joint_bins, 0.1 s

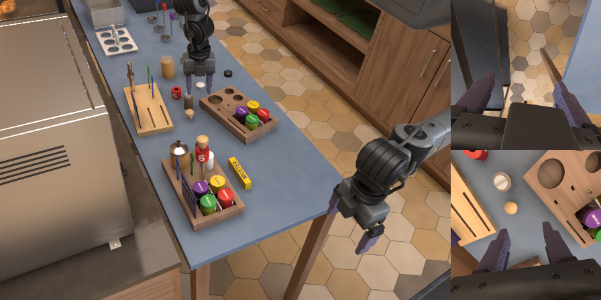R joints 62 59 -101 101 -57 -20 53, 371 -331 135, 0 1 -100, -97 25 0, 52. L joints -29 -5 10 129 4 -99 -15, 254 298 179, 0 0 -100, 0 -100 0, 94. Torso joints 628. Base. Camera 698 592 851, -30 -64 -71, -92 38 5

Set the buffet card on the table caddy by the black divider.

131 119 130 107 126 139 113 141 128 128 128 128 128 128 128 255 128 128 128 128
